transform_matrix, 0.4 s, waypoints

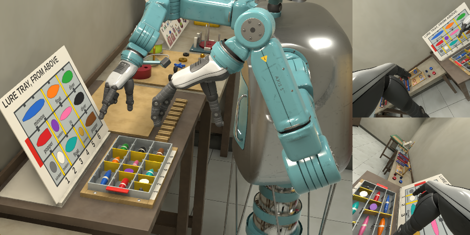R 491 34 178, 9 11 -99, 59 79 14, 71, tips 15 -12 123, 15 105 124, 6 43 74. L 309 475 389, 0 0 -100, -100 0 0, 96, tips 15 12 123, 21 -106 124, 4 -106 125. Base. Camera 352 1483 900, -2 -89 -45, -100 -1 5
right matrix: -0.799 0.595 0.086 0.491 0.601 0.791 0.114 0.034 0.000 0.143 -0.990 0.178; gripper: 0.071; thumb: 0.015 -0.012 0.123; index: 0.015 0.105 0.124; middle: 0.006 0.043 0.074
left matrix: -0.002 -1.000 0.002 0.309 -1.000 0.002 -0.003 0.475 0.003 -0.002 -1.000 0.389; gripper: 0.096; thumb: 0.015 0.012 0.123; index: 0.021 -0.106 0.124; middle: 0.004 -0.106 0.125
base: 0.000 0.000 0.000

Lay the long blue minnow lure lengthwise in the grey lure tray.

right matrix: -0.852 0.524 0.019 0.416 0.524 0.851 0.023 -0.093 -0.004 0.030 -1.000 0.178; gripper: 0.072; middle: 0.006 0.043 0.073
left matrix: -0.002 -1.000 0.002 0.309 -1.000 0.002 -0.002 0.475 0.002 -0.002 -1.000 0.389
